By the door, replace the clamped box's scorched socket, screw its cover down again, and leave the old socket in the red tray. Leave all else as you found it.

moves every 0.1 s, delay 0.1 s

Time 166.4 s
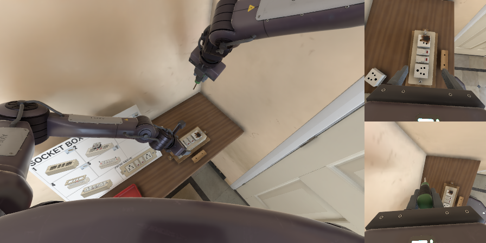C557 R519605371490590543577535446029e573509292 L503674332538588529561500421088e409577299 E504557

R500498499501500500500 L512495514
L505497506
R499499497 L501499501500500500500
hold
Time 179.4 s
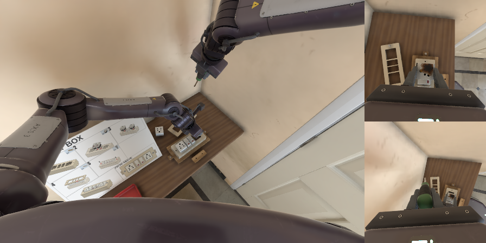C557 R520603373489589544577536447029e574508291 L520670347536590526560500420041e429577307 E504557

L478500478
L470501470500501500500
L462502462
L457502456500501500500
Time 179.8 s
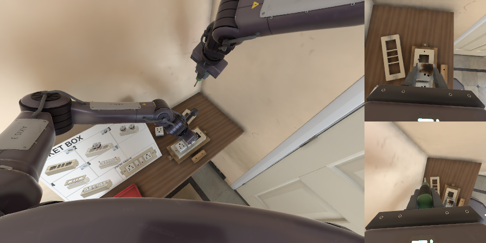C557 R520603373489589544577536447029e574508291 L511670338536590526559500420041e418576304 E504557

L456501454500502500500
L456501455
L457502455500501500500
L457503455500501500500
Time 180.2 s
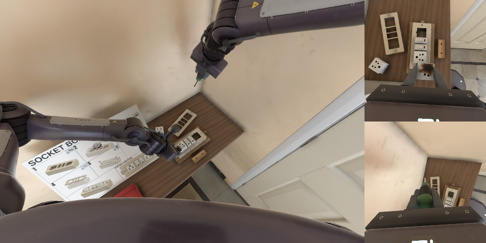C557 R520603373489589544577536447029e575508292 L492670320536589526558500418041e399574293 E504557

L456502455500502500500
L456502454
L457502455500501500500
L457502455500501500500
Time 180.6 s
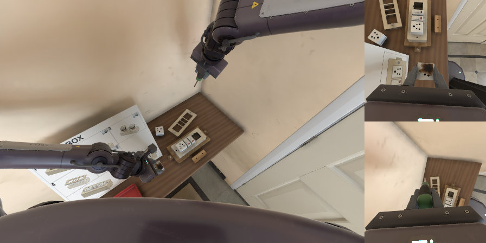C557 R520603373489589544577536447029e575509292 L472671300537589525556500417041e381568274 E504557

L457502455500502500500
L458502456
L463501460500501500500
L468501466500501500500
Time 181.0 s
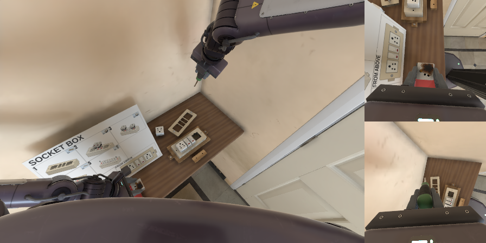C557 R520603373489589544577536447029e575509292 L453672281538589524555500416041e372558253 E504557

L477501475500501500500
L486501484
L494500492
hold
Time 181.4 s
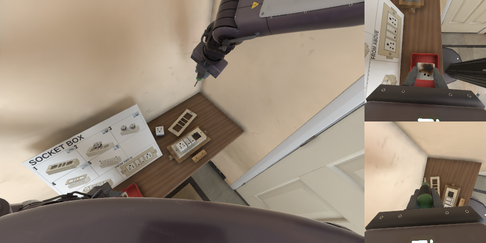C557 R520603373489589544577536447029e575509293 L442673271538589524554500416041e370551243 E504557

hold
hold
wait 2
L501500500
L502500500
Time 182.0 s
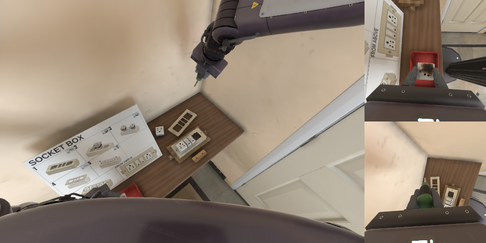C557 R520603373489589544577536447029e575509292 L442673270538589524554500416041e370550242 E504557

hold
hold
hold
L501503498
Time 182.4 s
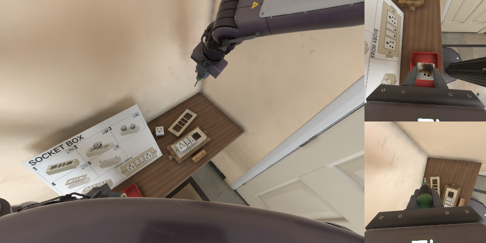C557 R520604373489589544577536447029e575509292 L442673270538589524554500416041e370551243 E504557

L501506499
L500511500501501500500
L500515500
L501518500
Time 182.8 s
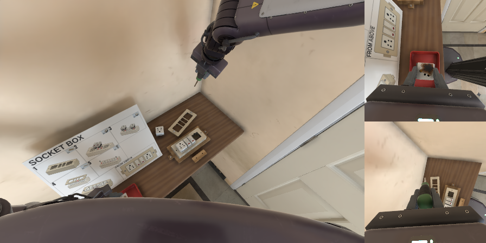C557 R520603373489589544577536447029e575509292 L442677270538589524553500415041e370553245 E504557

L501518499
L501514499500500501500
L501509499e502509504
L501505498e501506499
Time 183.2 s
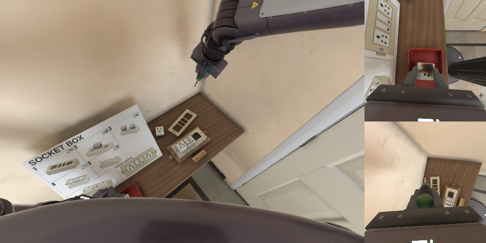C557 R520604373489589544577536447029e575509292 L442684270538589524553501415041e372559251 E504557

L501503498500500500516e501504500
Le501502502
hold
hold
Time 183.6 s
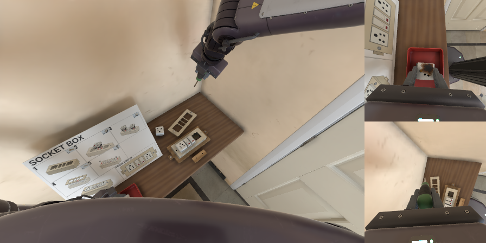C557 R520604373489589544577536447029e575509292 L442686270538589524553500415044e372561252 E504557

hold
hold
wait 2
L501495499
L501489499
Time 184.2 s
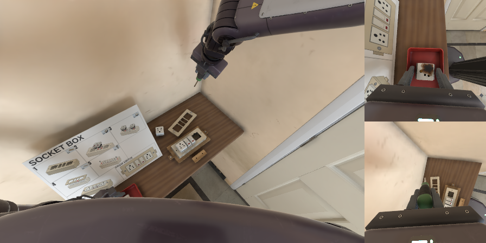C557 R520604373489589544577536447029e575509292 L442686270538589524553500415057e372561252 E504557

L502482500
L504476502500501501500
L509474509499502502500
L516476517499502504500
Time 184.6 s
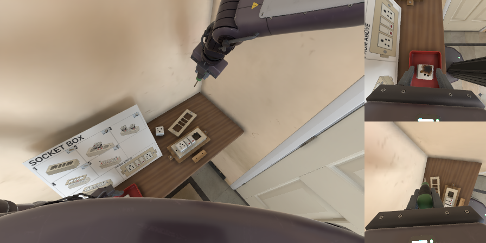C557 R520604373489589544577536447029e575509292 L443679271537590524552501415057e371556248 E504557

L524483527499502506500
L531489535498503507500
L535492540498504509500
L537493542498504510500
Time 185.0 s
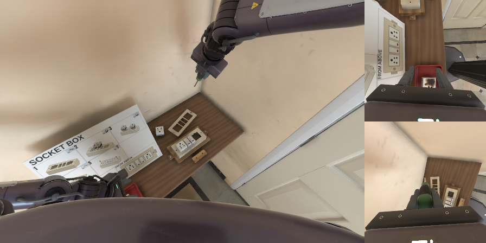C557 R520604373489589544577536447029e575509293 L452671283531593521549503413057e372559253 E504557

L537493542498504509500e533528566
L536493542498505509500
L536493541497505510500
L536494540497504510500
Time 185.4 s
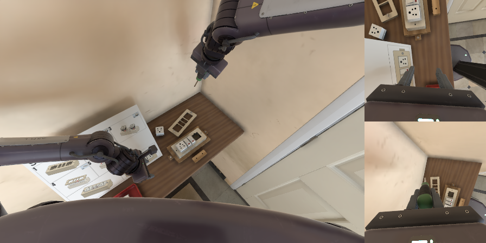C557 R520604373489589544577536447029e575509292 L468668302519597517542507410057e385571279 E504557

L530496542497505510500
L522498543496505511500
L510501545495506512500
L498506546494507513500e549488528
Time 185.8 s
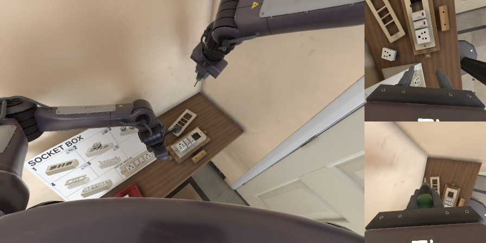C557 R520603373489589544577536447029e574508292 L481666321505599511534508406057e408574300 E504557

L486509548494508514500e550483525
L479511550494508515500e554483521
L478510546494507514500e555491514
L481507540495506511500
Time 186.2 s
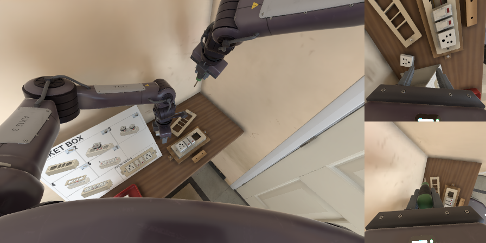C557 R520604373489589544577536447029e574509291 L477671342485599501522504402057e430568310 E504557

L486505527496504508500
L491503515498503505500
L495501506
L497500500500500501500
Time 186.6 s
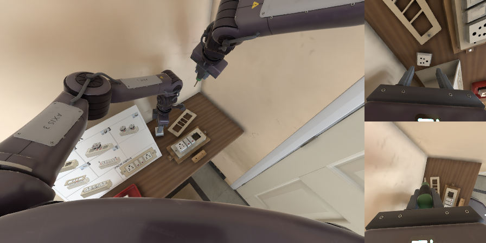C557 R520604372489589544577536447029e574508291 L471673355472596496514500401057e447569311 E504557

hold
hold
hold
hold
L499499498
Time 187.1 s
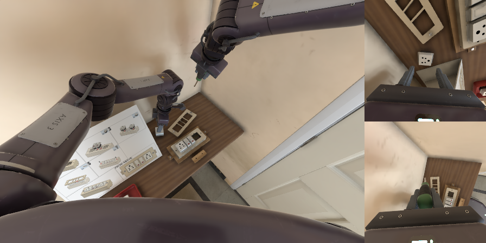C557 R520603372489589544577536447029e574508291 L470673356471596496514500401057e448569311 E504557

L498498497
hold
L499499498
hold
